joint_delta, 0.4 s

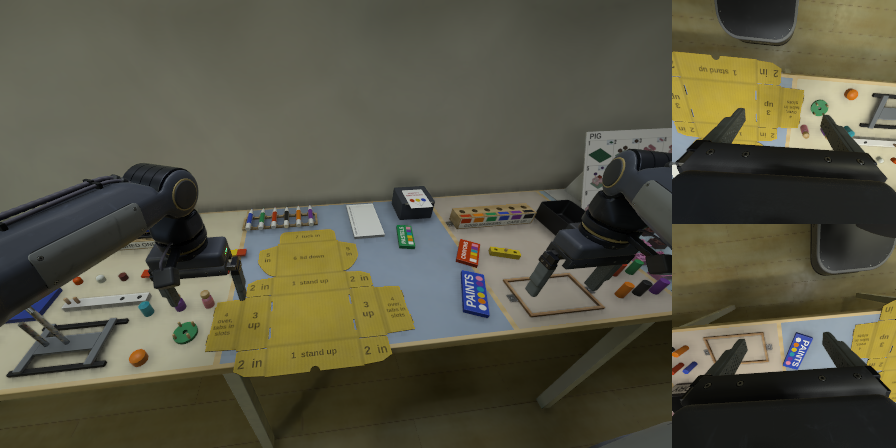R joints 29 1 2 84 -18 86 -28, 343 -464 207, 0 0 -100, 0 100 0, 110. L joints -16 10 2 94 -20 83 22, 404 186 194, 0 0 -100, 0 100 0, 110. Torso joints 346. Base. Camera 58 -10 613, 78 -9 -62, -11 -99 0

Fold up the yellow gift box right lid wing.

R456532535510488473588481 L499556501457499475507479 B500500500
